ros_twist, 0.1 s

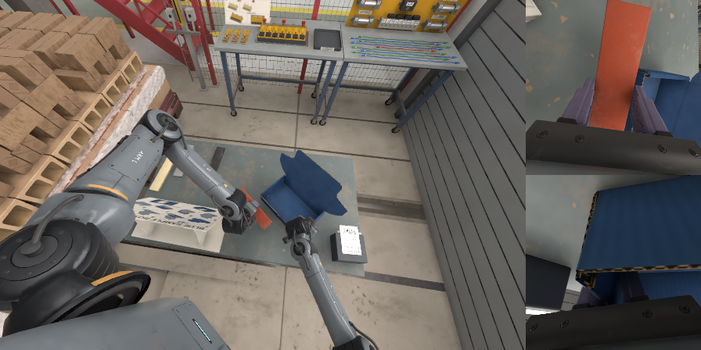R 498 5 33, 48 -19 -86, 15 98 -14, 22. L 368 249 100, 52 18 -83, 85 -13 50, 49. Base. Head 41 62. Camera 208 42 892, 35 31 -88, 66 -75 0

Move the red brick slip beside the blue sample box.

right_twist: {linear: {x: 0.005, y: -0.004, z: 0.000}, angular: {x: -0.02, y: 0.03, z: 0.01}}
right_gripper: {position: 0.019}
left_twist: {linear: {x: 0.000, y: 0.000, z: 0.000}, angular: {x: 0.00, y: 0.00, z: 0.00}}
left_gripper: {position: 0.040}
cmd_vel: {linear: {x: 0.000, y: 0.000}, angular: {z: 0.00}}
head: {pan: 0.00, tilt: 0.00}
